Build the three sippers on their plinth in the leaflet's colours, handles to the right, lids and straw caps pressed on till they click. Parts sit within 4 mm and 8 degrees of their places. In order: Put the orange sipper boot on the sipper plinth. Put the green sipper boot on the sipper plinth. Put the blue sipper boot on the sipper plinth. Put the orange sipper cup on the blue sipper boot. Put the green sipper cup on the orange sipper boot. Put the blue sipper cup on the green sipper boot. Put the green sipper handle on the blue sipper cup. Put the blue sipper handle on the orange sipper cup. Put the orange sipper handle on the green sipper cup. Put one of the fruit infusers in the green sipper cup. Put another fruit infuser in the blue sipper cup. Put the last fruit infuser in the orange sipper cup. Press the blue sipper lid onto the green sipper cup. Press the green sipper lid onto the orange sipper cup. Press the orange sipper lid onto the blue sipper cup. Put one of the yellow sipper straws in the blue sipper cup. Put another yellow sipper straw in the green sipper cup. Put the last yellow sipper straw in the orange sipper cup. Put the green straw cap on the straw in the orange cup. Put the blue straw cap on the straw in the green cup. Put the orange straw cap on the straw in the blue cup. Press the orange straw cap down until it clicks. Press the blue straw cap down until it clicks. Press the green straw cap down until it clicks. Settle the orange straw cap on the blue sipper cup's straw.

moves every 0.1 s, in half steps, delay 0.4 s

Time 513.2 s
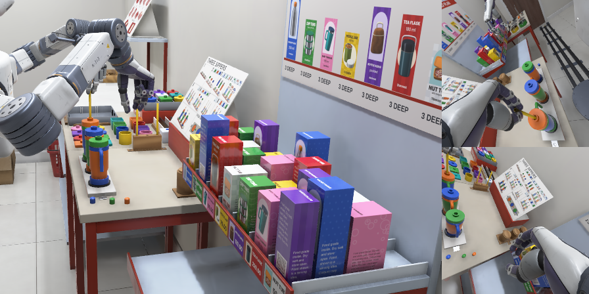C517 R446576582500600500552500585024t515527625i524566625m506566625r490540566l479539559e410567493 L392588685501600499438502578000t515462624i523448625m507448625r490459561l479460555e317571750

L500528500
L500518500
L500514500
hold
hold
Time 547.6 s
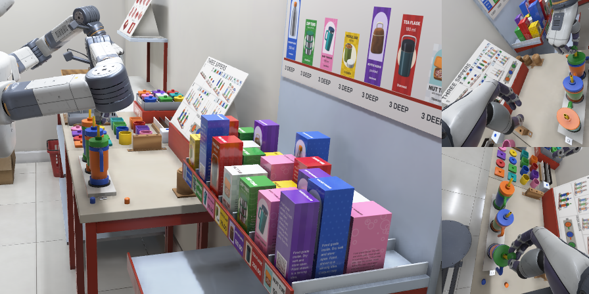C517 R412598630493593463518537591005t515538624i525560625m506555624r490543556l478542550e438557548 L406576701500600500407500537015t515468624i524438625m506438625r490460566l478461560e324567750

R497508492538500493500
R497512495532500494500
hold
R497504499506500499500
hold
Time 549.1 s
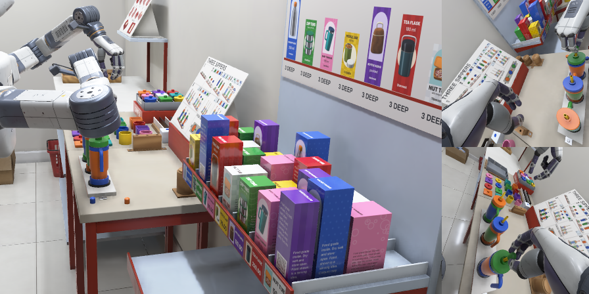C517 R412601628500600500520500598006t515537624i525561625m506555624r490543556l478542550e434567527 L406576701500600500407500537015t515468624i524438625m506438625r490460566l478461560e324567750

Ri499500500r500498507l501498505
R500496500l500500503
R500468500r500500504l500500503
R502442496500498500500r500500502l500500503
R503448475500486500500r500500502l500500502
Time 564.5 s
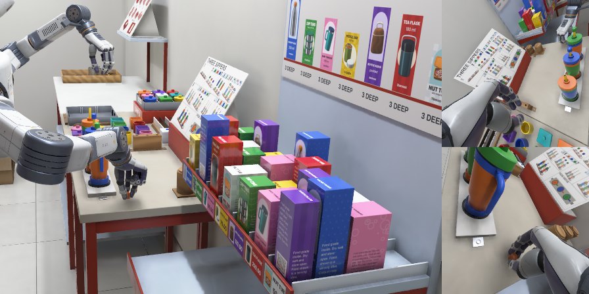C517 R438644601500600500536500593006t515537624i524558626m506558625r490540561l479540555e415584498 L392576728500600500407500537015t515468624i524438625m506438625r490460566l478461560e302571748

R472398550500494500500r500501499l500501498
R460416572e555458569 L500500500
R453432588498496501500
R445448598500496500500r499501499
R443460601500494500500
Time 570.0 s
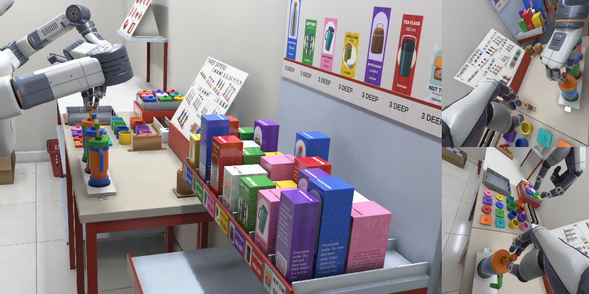C517 R392601685500600500520500598023t514528624i524566626m506567625r490542558l478541552e431550589 L392576727500600500407500537015t515468624i524438625m506438625r490460566l478461560e302571748

Rr500500502
Rr500500502
Rl501500501
Rr500499501
hold
R500498500 L500498500
R500488500e498488501 L500488500e500486500
R500474500e498474501 L500474500e500472500
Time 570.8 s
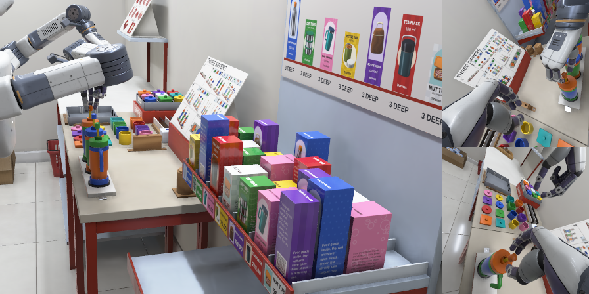C517 R392601685500600500520500598028t515525624i524568625m507568625r490540566l479539559e431550589 L392576727500600500407500537015t515468624i524438625m506438625r490460566l478461560e302571748

R500458500e498460501 L500458500e500460500
R500448500e498454501 L499448498e506456501
R500446500e498452501 L500446500e506454501
R500452500e500454500 L500452500e503456501
R500456500e500456500 L500456500e500456500
R500458500e500456500 L500460500e500456500
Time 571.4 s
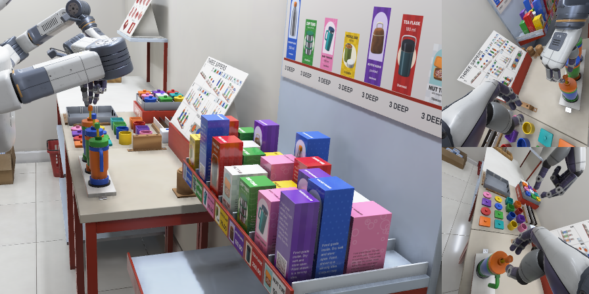C517 R392596685500600500520500598028t515525624i524568625m507568625r490540566l479539559e431546589 L392570728500600500407500537015t515468624i524438625m506438625r490460566l478461560e302567748

R500456500e500456500 L500456500e500456500
R500454500e500456500 L500456500e500456500
R500454500e500456500 L500454500e500456500
R500456500e500456500 L500456500e500454500
R500458500e500456500 L500456500e500456500
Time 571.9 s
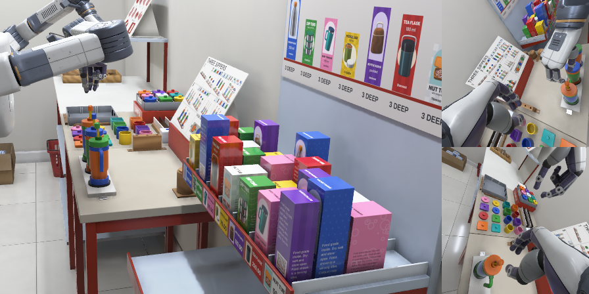C517 R392583685500600500520500598028t515525624i524568625m507568625r490540566l479539559e431532589 L392558728500600500407500537015t515468624i524438625m506438625r490460566l478461560e303554748

R500460500e501458502 L500460500e500458500
R500456500e501454502 L500456500e500454500
R500454500e501452502 L500454500e497450499
R500460500e501452502 L500458500e494448499
R500472500e501464502 L500472500e492460498
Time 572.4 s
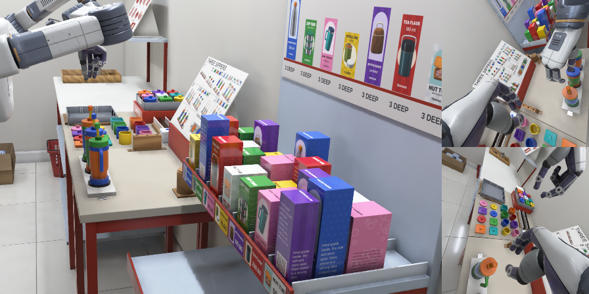C517 R392573685500600500520500598028t515525624i524568625m507568625r490540566l479539559e431524589 L392548727500600500407500537015t515468624i524438625m506438625r490460566l478461560e303545748

R500486500 L500486500
hold
hold
R500498500
hold
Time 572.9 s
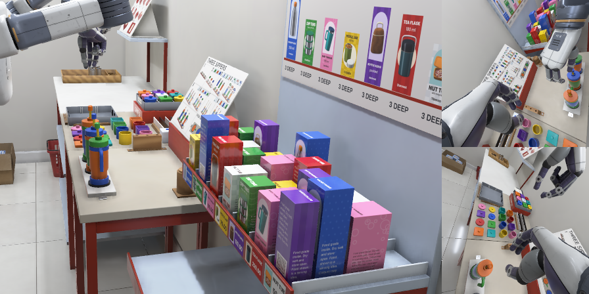C517 R392564685500600500520500598028t515525624i524568625m507568625r490540566l479539559e431513589 L392539727500600500407500537015t515468624i524438625m506438625r490460566l478461560e302534748

hold
Rt503502500i500504500m500501500
Rt525514498i501522500m500512503r500500502l500500501 L500500500
Rt546533487i502543495m500536504r499506531l500498511
Rt547550470i502560479m499565491r495546554l493517538
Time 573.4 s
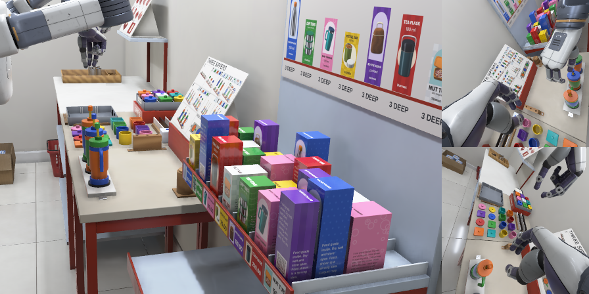C517 R392564685500600500520500598028t515525624i524568625m507568625r490540566l479539559e431512589 L392539728500600500407500537015t515468624i524438625m506438625r490460566l478461560e302533748

Rt523558458i501548476m498562481r494591536l484557540
Rt494550461i500528479m498540479r494592501l480578515
Rt486528479i500512488m498517487r497558478l485561490
Ri500506494m499509492l497530483
Rt494503499m500507493r499507492l501510491
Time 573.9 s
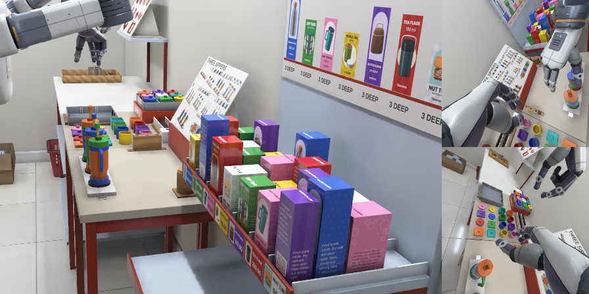C517 R392564685500600500520500598042t568565605i526623614m506621625r488564614l477545588e431512589 L392539727500600500407500537015t515468624i524438625m506438625r490460566l478461560e302533748

R500506504503502498500l501505495
R499518510510504496500m500503496
R498544515518506496500m500502497
R497578518526510496500
R498606520529510494500m500502498r500500501
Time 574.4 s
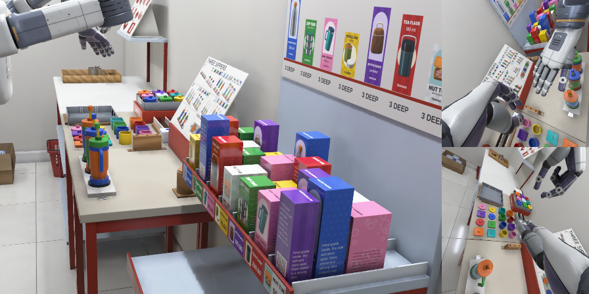C517 R392564685500600500520500598029t556604575i526643597m504653603r482644599l460621587e431512589 L392539727500600500407500537015t515468624i524438625m506438625r490460566l478461560e302533748

R498618523532510494500
R498618523534510493500
R498618523534512493500m500501498e497664502
R497614521531512493500
R497602518528510492500m500499501r500500499e474658488
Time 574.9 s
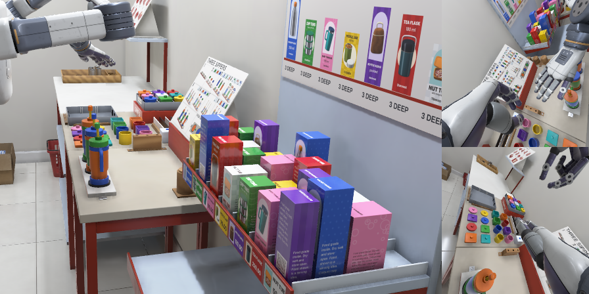C517 R392583690505598520527479594029t555604574i526643597m504654602r482645597l460623585e433528592 L392539727500600500407500537015t515468624i524438625m506438625r490460566l478461560e302533748

R498588515524508492500e468634482
R497570511517506494500
R500552507510504496500r500501500
R499538503
R501528502
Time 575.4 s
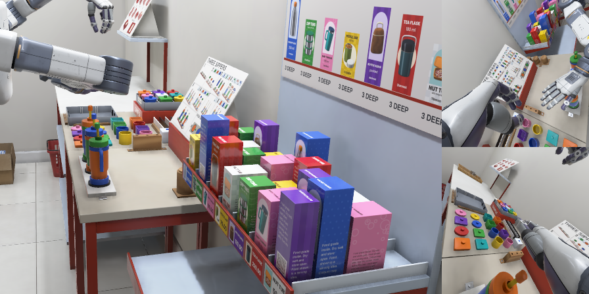C517 R391607695512591540532458585029t555604574i526643597m504654601r482644598l460623585e431557591 L392539727500600500407500537015t515468624i524438625m506438625r490460566l478461560e302533748

R502520499
R503516501
R502516499
R502518499
R502518499e499506498
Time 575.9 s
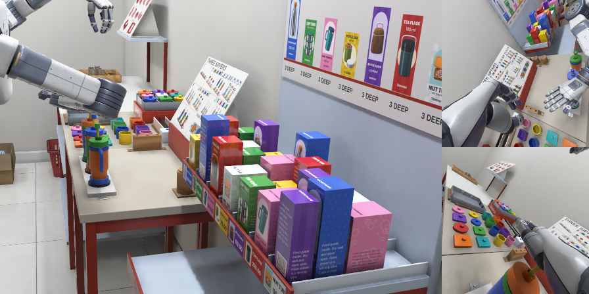C517 R391618697515588545533452581029t555604574i526643597m504653602r482645597l460623585e426574589 L392539727500600500407500537015t515468624i524438625m506438625r490460566l478461560e302533748

R503522501e497508499
R506524501e496510498
R506524501e494514494
Re496514493
R503522501
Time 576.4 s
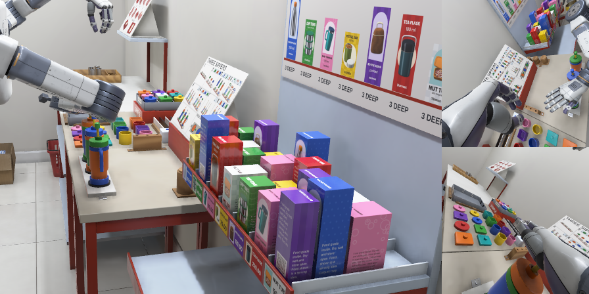C517 R391620696515588545533452582029t555604574i526643597m504653602r482645597l460623585e425574589 L391539727500600500407500537015t515468624i524438625m506438625r490460566l478461560e302533748

hold
hold
R503502501
R504480500506502501500
R510454489506508501500e511484491
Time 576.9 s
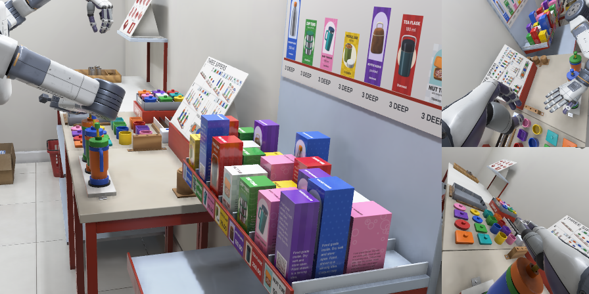C517 R391620696516589544533454582029t555604574i526643597m504653602r482645597l460623585e426574589 L391538727500600500407500537015t515468624i524438625m506438625r490460566l478461560e302533748

R515438474503516501500e516476488
R524452445500526500500e517484475
R536478421499532498500e512504459
R543496410497536499500e512514450
R544500411496536498500e508516453
R542504420496534500500e504514457
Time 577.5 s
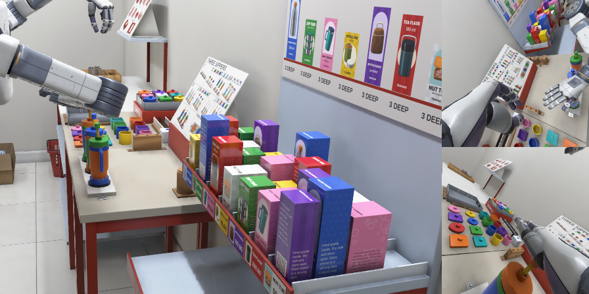C517 R393613694517588544537453580029t555604574i526643597m504653602r482645597l460623585e427571588 L392539728500600499407500537015t515468624i524438625m506438625r490460566l478461560e302533748

R535508431496530498500e503512463
R523522453497522499500
R510534475497514499500
R505534492
R502530499
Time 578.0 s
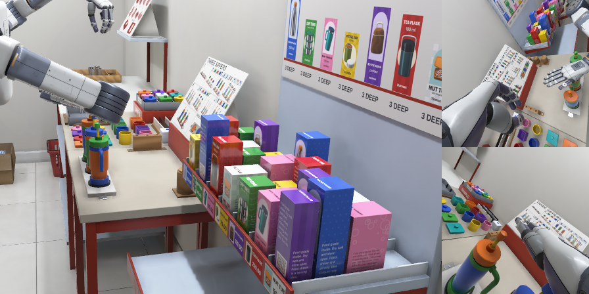C517 R403611674529589536558454567029t555604574i526643597m504653602r482645597l460623585e430573577 L392539727500600500407500537015t515468624i524438625m506438625r490460566l478461560e302533748

R500524500
R500520500
R500516500
R502516499e500502500
R502518499e500502500
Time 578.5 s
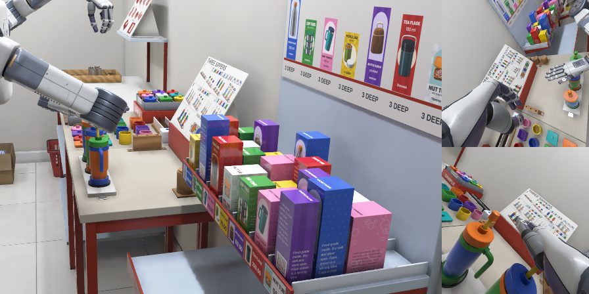C517 R406617668533589532565454561029t555604574i526643597m504653602r482645597l460623585e428578573 L392539728500600500407500537015t515468624i524438625m506438625r490460566l478461560e302533748

R502522499e498504501
R502524499
R503524498
hold
R504524500
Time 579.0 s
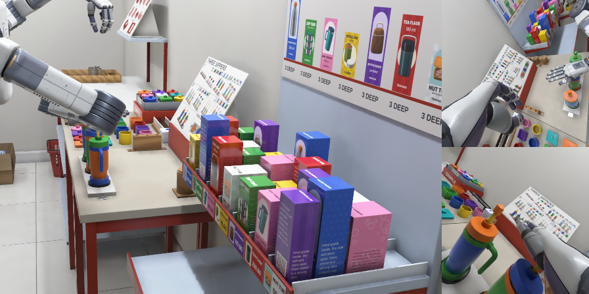C517 R406620668533589532565454561029t555604574i526643597m504653602r482645597l460623585e428579574 L392539727500600500407500537015t515468624i524438625m506438625r490460566l478461560e302533748

hold
hold
hold
R504504500
R505482497
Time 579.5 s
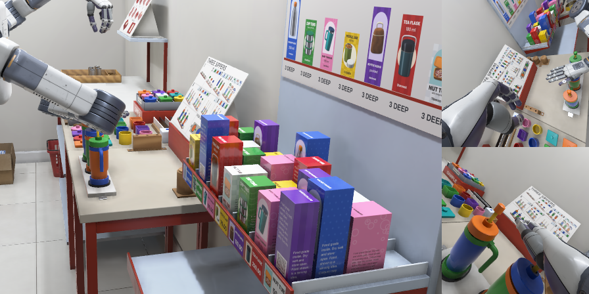C517 R406620668532590530565456562029t555604574i526643597m504653602r482645597l460623585e428579574 L391538727500600500407500537015t515468624i524438625m506438625r490460566l478461560e302533748

R508454490503502498500e511480495
R511434479505506497500e515472490
R519448451502510496500e517478466
R528476424502514496500e515490437
R536494407501514494500e512492422
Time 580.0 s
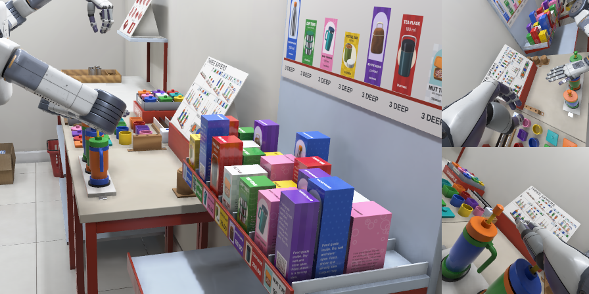C517 R407619667532590530565456562029t555604574i526643597m504653602r482645597l460623585e428578574 L392539728500600500407500537015t515468624i524438625m506438625r490460566l478461560e302533748

R538500406502514496500e509488416
R536504414501514497500e504490422
R529510430499512498500e499494434
R516522454499510498500e495506458
R507532477499506498500e492512479
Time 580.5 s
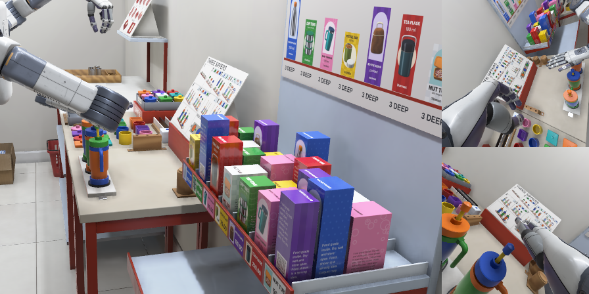C517 R413610652538588529569452555029t555604574i526643597m504653602r482645597l460623585e432574564 L392539727500600500407500537015t515468624i524438625m506438625r490460566l478461560e302533748

R503534493
R502532499
R500524500
R500518500
R500516500
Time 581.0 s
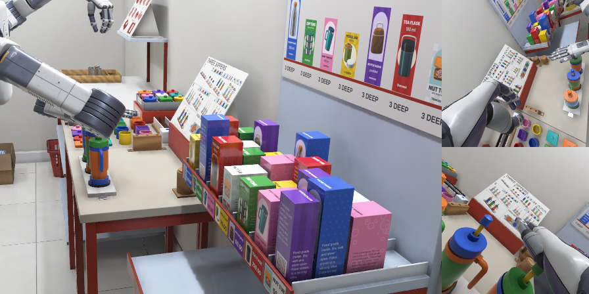C517 R418614639541587526572451549029t555604574i526643597m504653602r482645597l460623585e432574550 L392538727500600500407500537015t515468624i524438625m506438625r490460566l478461560e302533748

R502518499
R502518499
R501520497
R502522499
R503524498e498504501
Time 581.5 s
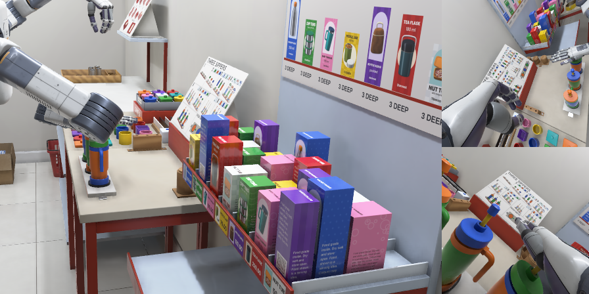C517 R418619639542587526572451549029t555604574i526643597m504653602r482645597l460623585e430576549 L392539727500600500407500537015t515468624i524438625m506438625r490460566l478461560e302533748

hold
hold
hold
hold
R504496500
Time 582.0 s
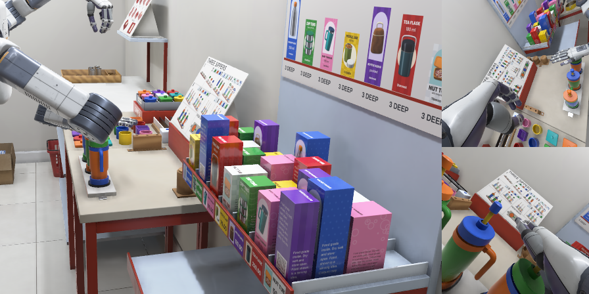C517 R418620639541588525573452549029t555604574i526643597m504653602r482645597l460623585e430577549 L391539727500600500407500537015t515468624i524438625m506438625r490460566l478461560e302533748

R504470500
R508432502e514472500
R509402504e522456505
R519396507e524446504
R527410509e521448499
R532430510e517454497
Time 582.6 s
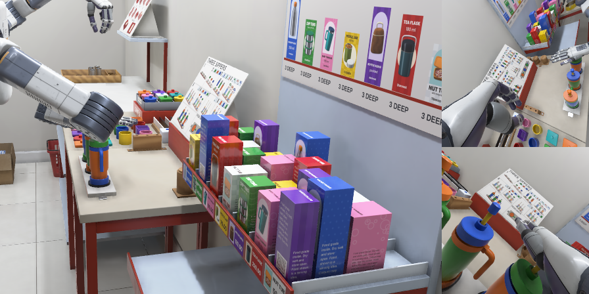C517 R418619639540588524573453550029t555604574i526643597m504653602r482645597l460623585e431576549 L392539727500600500407500537015t515468624i524438625m506438625r490460566l478461560e302533748

R527448509e511466498
R518470506
hold
hold
hold
